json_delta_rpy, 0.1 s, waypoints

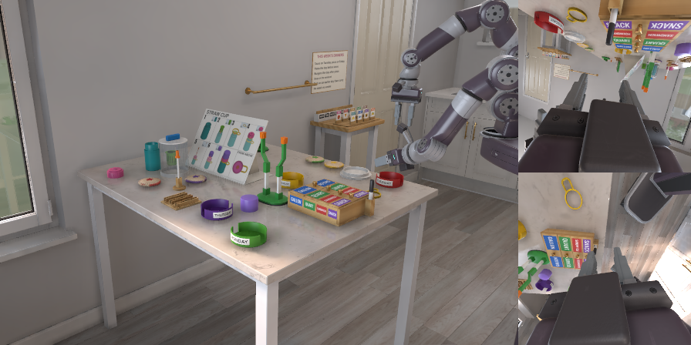R 345 -342 1219, 1 0 -100, -72 70 -1, 34. L 457 -240 1110, 10 -89 -44, 99 12 -1, 60. Base. Camera 1243 1070 1555, -24 -92 -32, -97 25 0

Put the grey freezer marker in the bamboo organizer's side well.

{"done": true}
